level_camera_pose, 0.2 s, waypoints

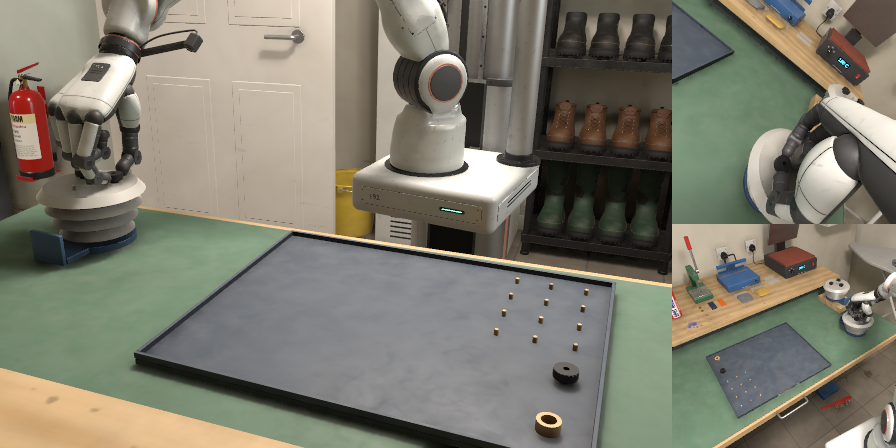R -350 339 1051, 0 100 -1, -35 -1 -94, 14, tips 24 41 154, 25 89 157, 9 63 99, -14 59 88, -31 58 79. Base. Camera 1263, 0 36 93, 100 0 0
R412585513500600499465499406014t500500500i500500500m500500500r500500500l500500500 B500500500

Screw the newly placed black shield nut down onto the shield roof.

R412585513500600500466500406004t482508500i516493500l501500499
